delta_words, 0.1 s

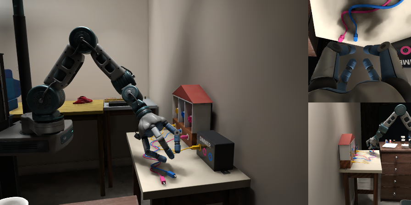R 52 299 717, 52 69 -51, 84 -52 16, 35, tips 0 -27 157, 27 0 157, 0 27 157, -27 0 157. Base. Camera 371, 0 17 99, 100 0 0

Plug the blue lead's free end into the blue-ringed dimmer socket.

R left 3 down 8 near 11 tipaway 1 cw 5 tipleft 1 open 1t500500500i499500500m500500500r500500500
